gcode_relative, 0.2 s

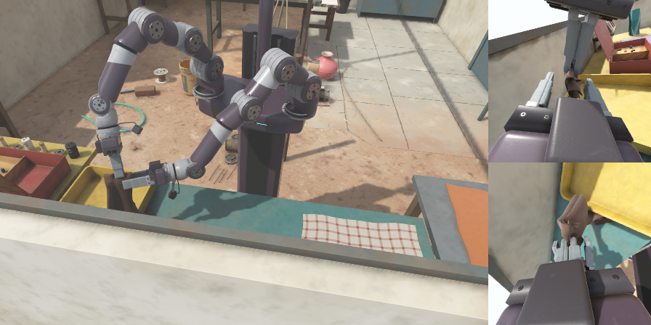R 549 -287 291, 36 29 -89, -71 -53 -46, 5. L 548 -264 263, 60 -80 -2, -71 -53 -47, 60. Base. Camera 1115 322 1032, -70 -23 -68, -34 94 3

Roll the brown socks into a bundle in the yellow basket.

T1 G91 G1 X-3.3 Y3.8 Z0.6 A0.0 B0.0 C0.0 S0.0
T2 G91 G1 X4.0 Y-6.0 Z0.3
